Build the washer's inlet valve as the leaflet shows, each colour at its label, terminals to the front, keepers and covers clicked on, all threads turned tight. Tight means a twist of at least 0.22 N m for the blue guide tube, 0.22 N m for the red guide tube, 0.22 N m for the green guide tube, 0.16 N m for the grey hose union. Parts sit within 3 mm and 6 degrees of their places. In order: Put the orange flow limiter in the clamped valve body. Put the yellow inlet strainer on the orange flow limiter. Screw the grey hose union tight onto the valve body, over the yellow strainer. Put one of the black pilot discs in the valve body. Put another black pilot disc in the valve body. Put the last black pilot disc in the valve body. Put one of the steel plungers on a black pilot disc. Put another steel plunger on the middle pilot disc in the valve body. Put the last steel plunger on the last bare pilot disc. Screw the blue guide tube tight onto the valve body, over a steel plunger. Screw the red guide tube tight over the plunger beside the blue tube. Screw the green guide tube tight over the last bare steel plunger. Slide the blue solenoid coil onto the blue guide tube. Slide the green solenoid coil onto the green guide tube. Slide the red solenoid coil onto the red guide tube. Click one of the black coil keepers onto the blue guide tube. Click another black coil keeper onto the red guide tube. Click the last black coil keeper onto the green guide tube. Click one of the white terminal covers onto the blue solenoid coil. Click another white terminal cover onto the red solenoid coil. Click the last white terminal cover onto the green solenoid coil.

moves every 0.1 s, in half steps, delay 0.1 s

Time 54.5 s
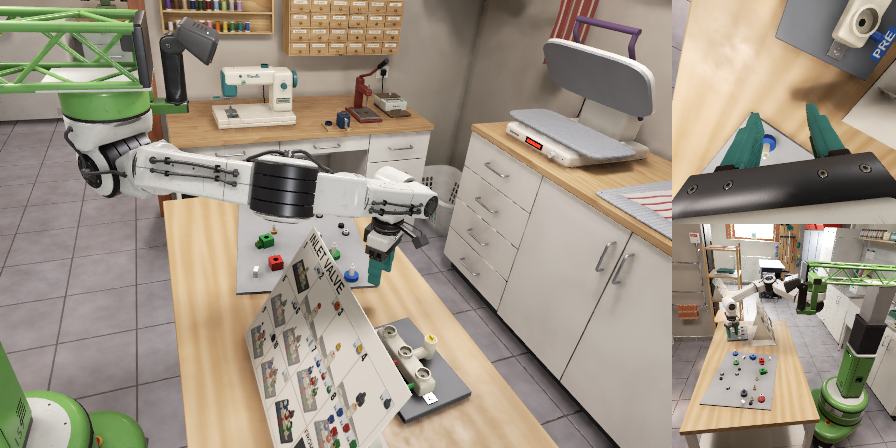C532 R537668466500600500454500411052e489582404

R444500588501464502500
R444500588501462502500
R445500587500462500500
R445502587500464500500
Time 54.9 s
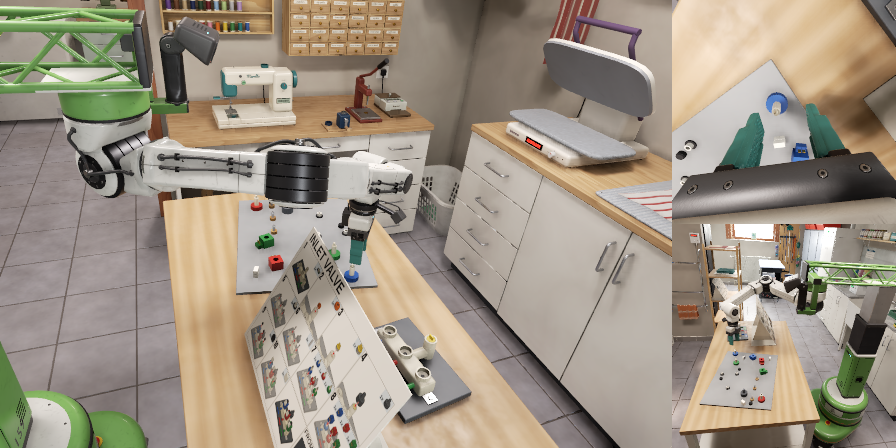C532 R525668485500600500481500402052e493581413

R445500587500464500500
R443500586500464500500
R444500588500464500500
R444502588501462502500
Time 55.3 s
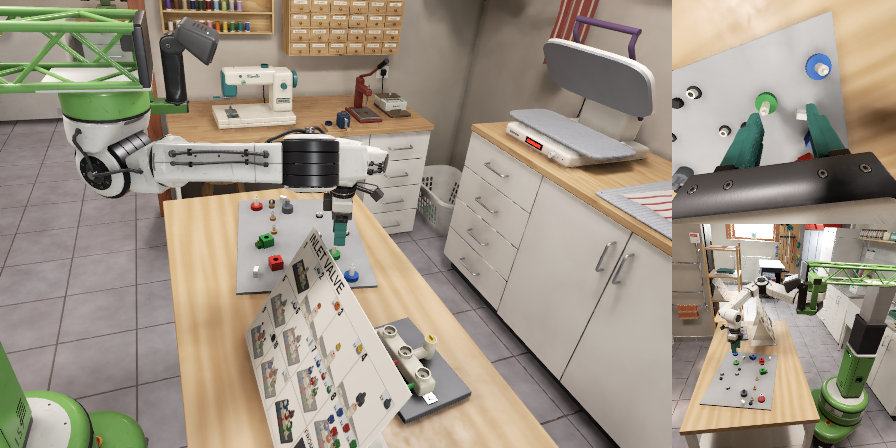C532 R513669504500600500508499400052e497581427

R444500588501462502500
R444500588500464500500
R444500588500464500500
R444500585500464500500
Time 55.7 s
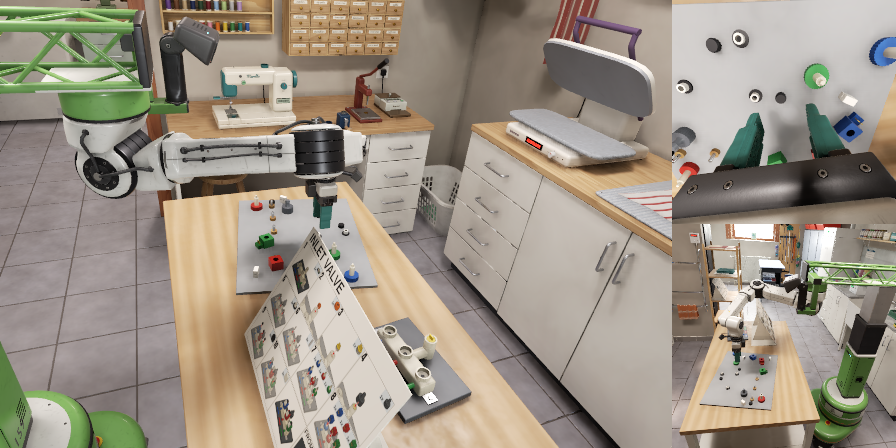C532 R501669524500600500536500407052e499583444

R444500585500464500500
R444502588500462500500
R444502588500462500500
R444502588502464499500
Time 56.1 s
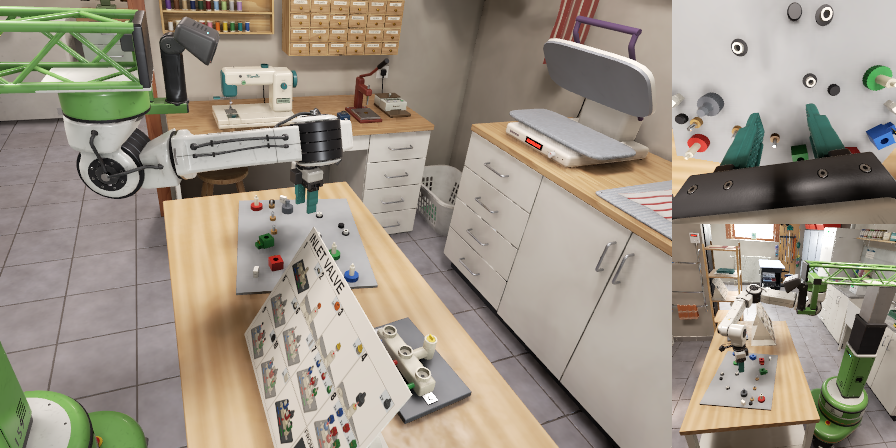C532 R490669540500600499558499418052e498585462

R445504587503464500500
R449512581501466502500
R454522572500470500500
R468526549502478499500
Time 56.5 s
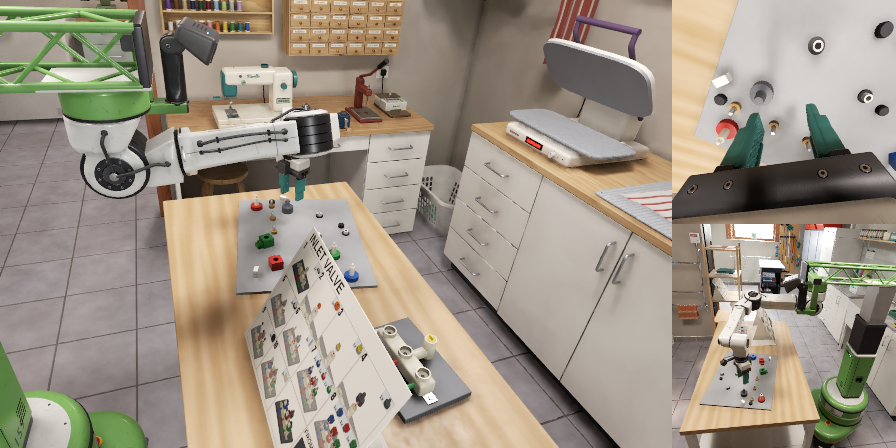C532 R479671559500600500577500437052e493589481

R484526524502488499500
R497516508
hold
hold
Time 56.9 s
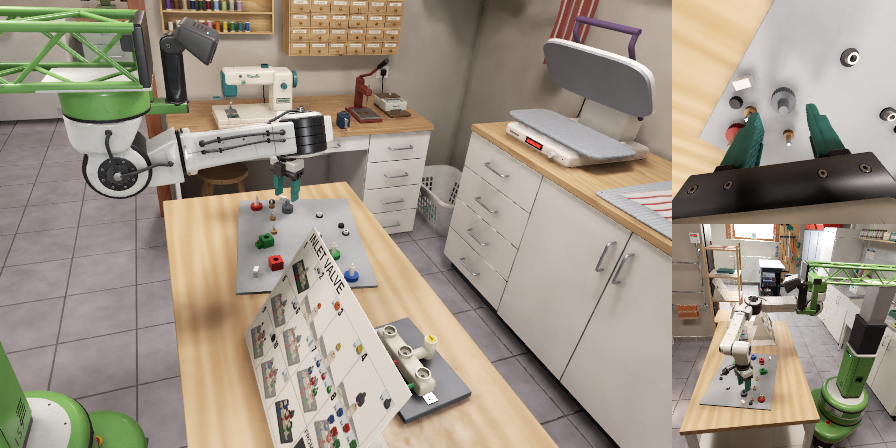C532 R474676566500600500584500446052e490593489

hold
R500512500
R500528503
R501542504
R504548505
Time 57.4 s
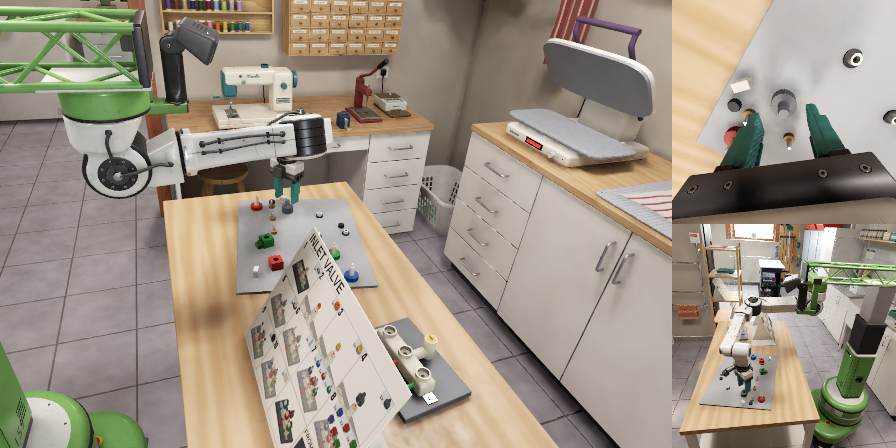C532 R474679566500600500584500445052e490595489

R501544502
R500530500
R500514500
R500504500
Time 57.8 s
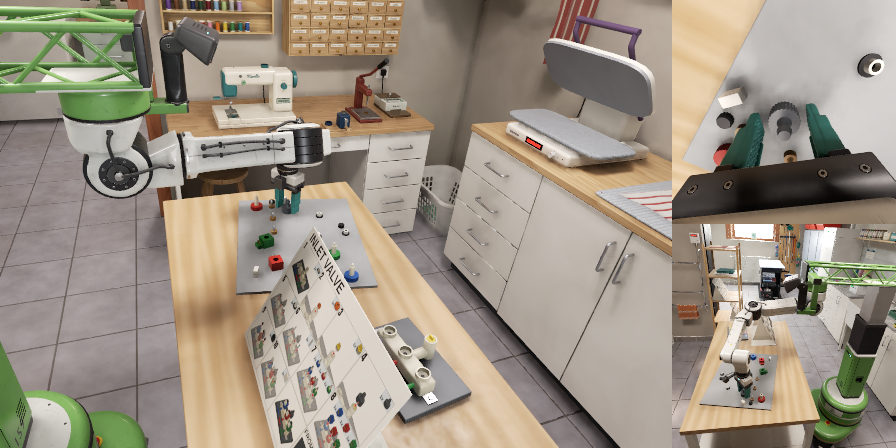C532 R474688567500600500584500445052e489601491

hold
R500498500500500500460
R500498500500500500460
R500498500500500500460
R500500500
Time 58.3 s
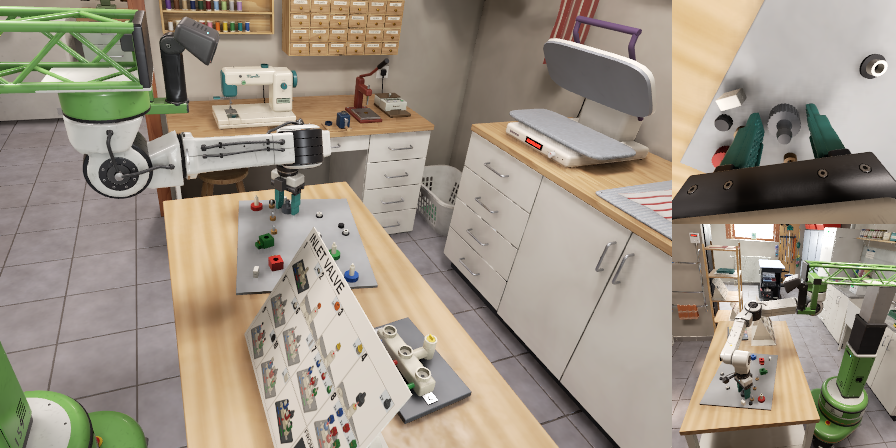C532 R475688567500600500584500445052e489601491

R500500500500500500460
R500500500500500500461
hold
hold
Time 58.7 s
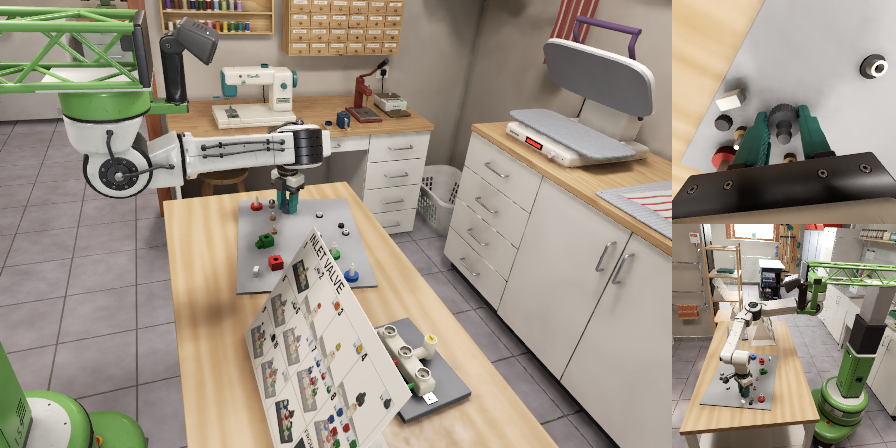C532 R475688567500600500584500445035e489601491

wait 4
R500484500
R500466500
R503438495500498500500
R507420483498494501500
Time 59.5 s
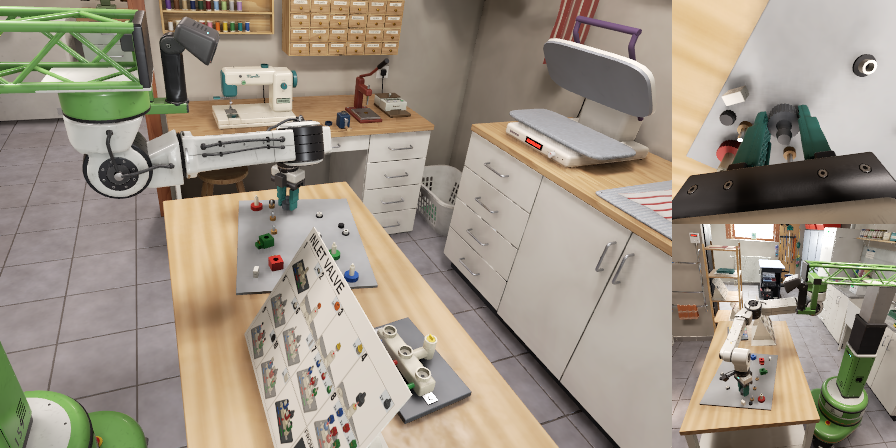C532 R475683567500600500584500446035e489599490

R526426457498486501500
R544448428500476500500
R555474413500470500500
R556490409498468501500
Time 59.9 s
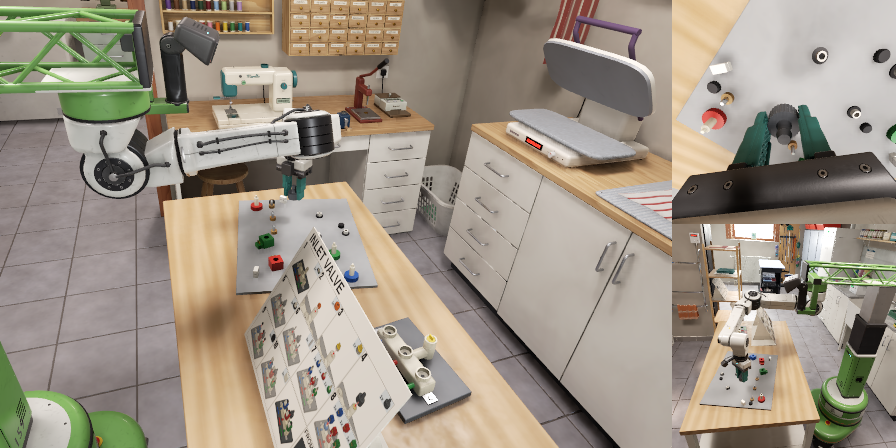C532 R482670556501600500590500457035e494589480

R558496408498468501500
R559496407500468500500
R558498408500466500500
R558498408498466501500
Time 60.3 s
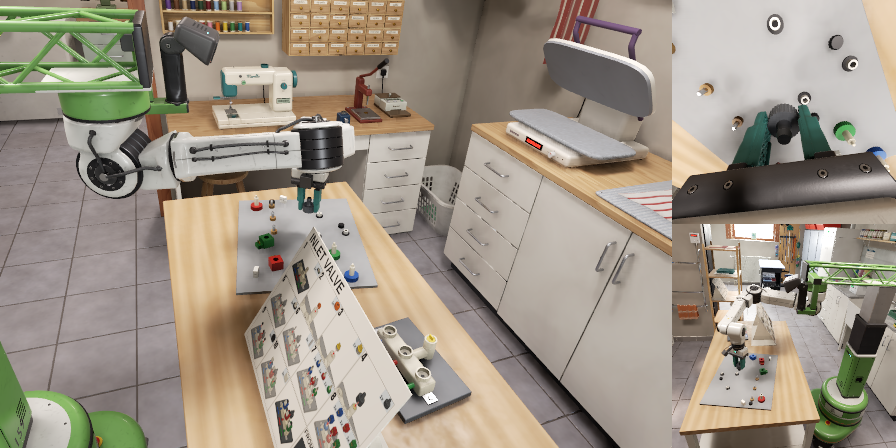C532 R494669535500600500598500481035e499587459

R558498408498468501500
R557496406500468500500
R557496406500468500500
R558498408500468500500
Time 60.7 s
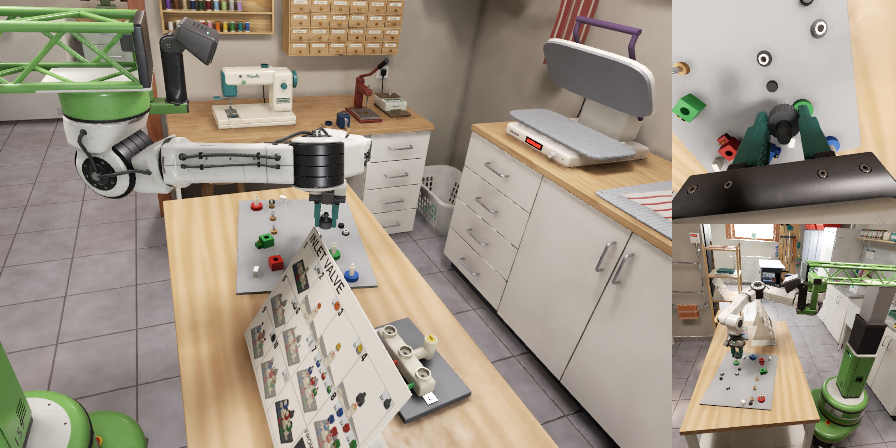C532 R507668515500600500600500506035e500586439

R558498408500468500500
R558498408499468498500
R558498408499466498500
R558498408500466500500
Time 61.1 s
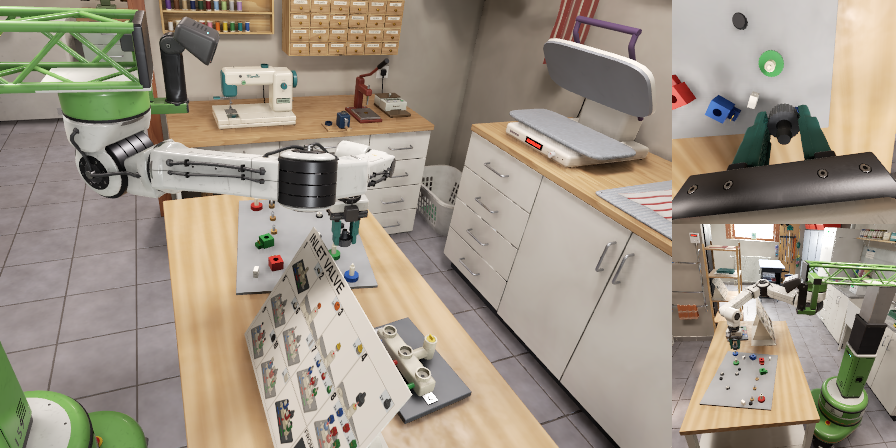C532 R520668495500600500595500530035e496586421

R557498406498468501500
R558498408498468501500
R558498408500468500500
R558496408499468498500
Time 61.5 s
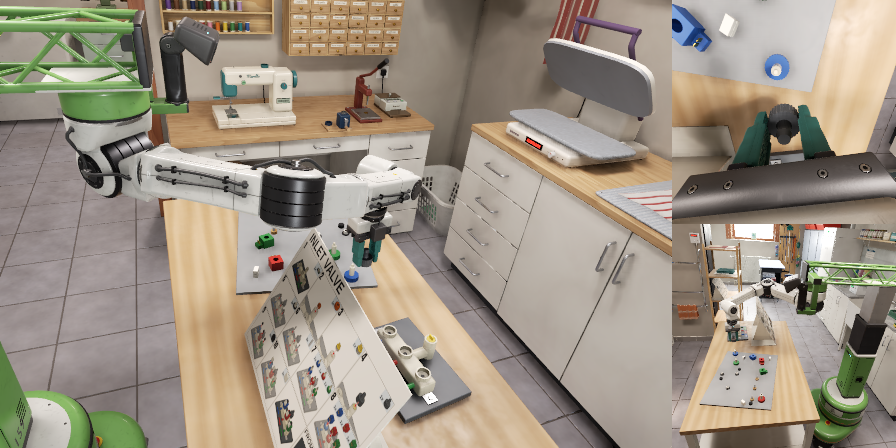C532 R533668475499600500585501552035e492587408

R558496408499466498500
R558498408500466500500
R557498406500468500500
R558498408500468500500
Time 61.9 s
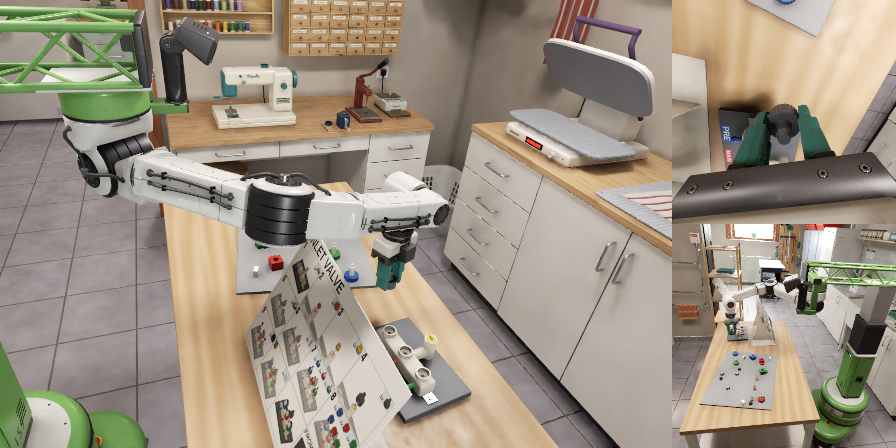C532 R545667455499600500570500572035e488589400

R558498408499466498500
R558498408499466498500
R555500410499468498500
R550506420500472500500
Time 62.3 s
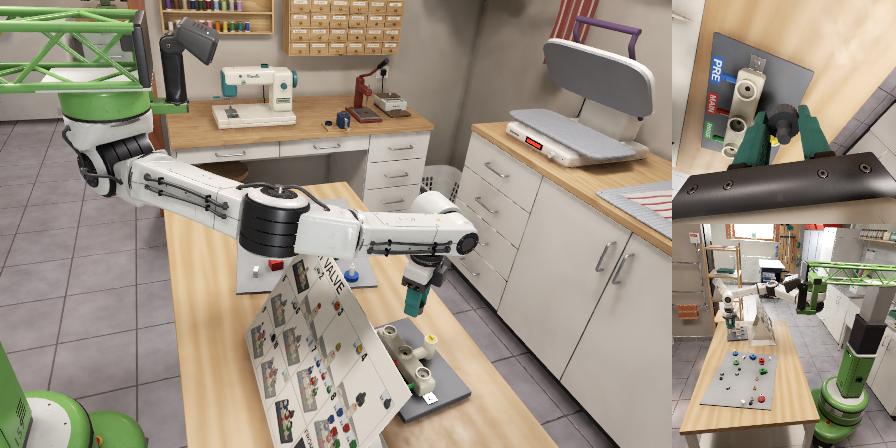C532 R558667434500600500550500586035e486593397

R534512444500480500500
R519516470499488498500
R508512488
hold
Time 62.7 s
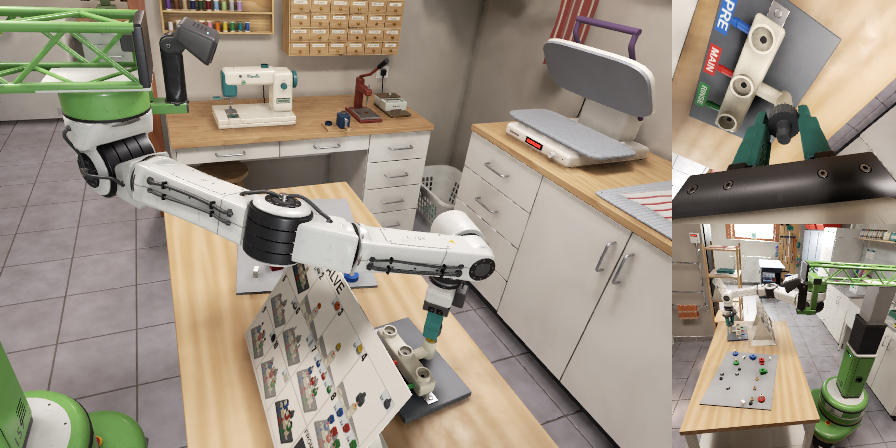C532 R564670424500600500539500592035e487597398

R500498500
hold
R500500500
R500512500
R498522501
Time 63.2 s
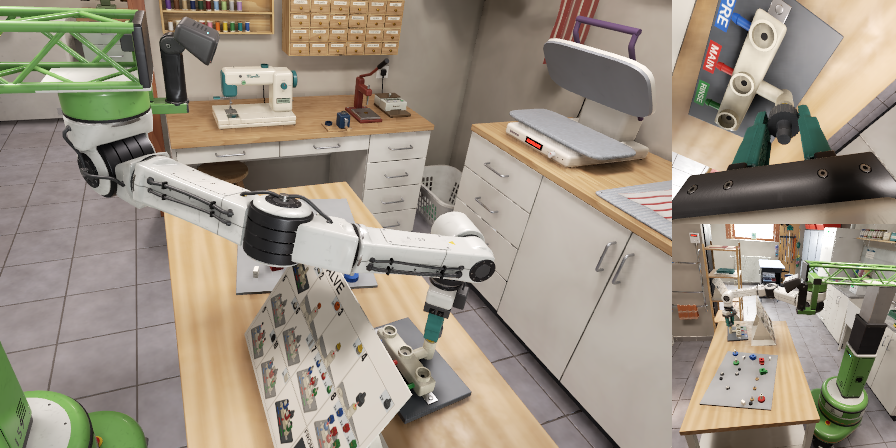C532 R565670424500600500539500592035e487597398

R500524503
R500520500
R500512500
hold
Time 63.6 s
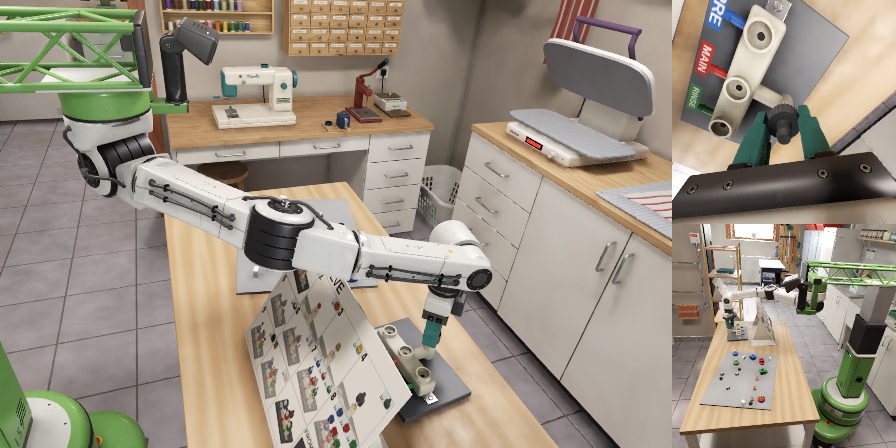C532 R565675424500600500538500592035e488600399

hold
R500500500500518500500
R500500500500540500500
R500500500500562500500
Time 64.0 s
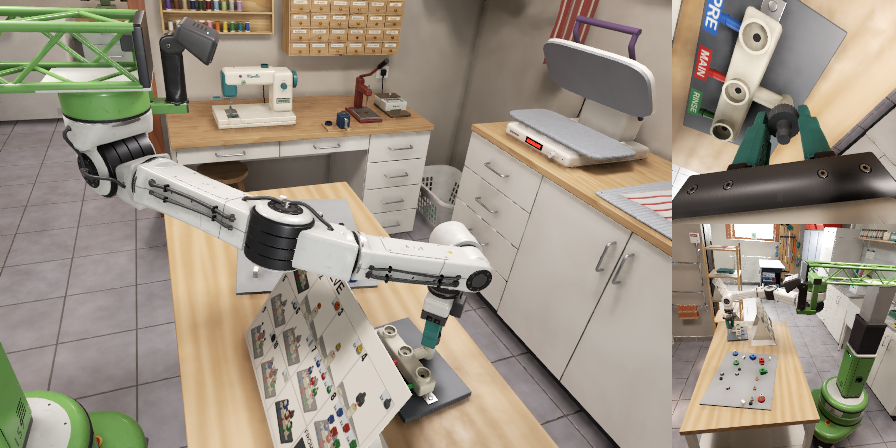C532 R565675424500600500547500588035e488600399

R500500500500578500500
R500500500500594500500
R500500500500608500500
R500500500500614500500
